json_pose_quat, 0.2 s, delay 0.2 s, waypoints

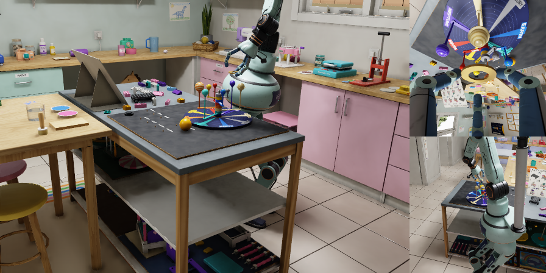R -45 -440 1010, -52 -24 -82, 0 -96 28, 65, tips 0 -41 147, 38 23 146, -31 18 146. Base. Camera 638 -2156 1331, -41 85 -34, 90 44 2
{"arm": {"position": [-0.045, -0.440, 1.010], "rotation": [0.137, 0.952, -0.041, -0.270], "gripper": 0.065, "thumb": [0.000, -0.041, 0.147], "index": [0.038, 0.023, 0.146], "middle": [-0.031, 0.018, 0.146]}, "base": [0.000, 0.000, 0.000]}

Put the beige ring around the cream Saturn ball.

{"arm": {"position": [-0.022, -0.432, 0.996], "rotation": [0.136, 0.953, -0.039, -0.267], "gripper": 0.046, "thumb": [0.000, -0.034, 0.146], "index": [0.030, 0.015, 0.145], "middle": [-0.027, 0.015, 0.145]}, "base": [0.001, 0.000, 0.000]}
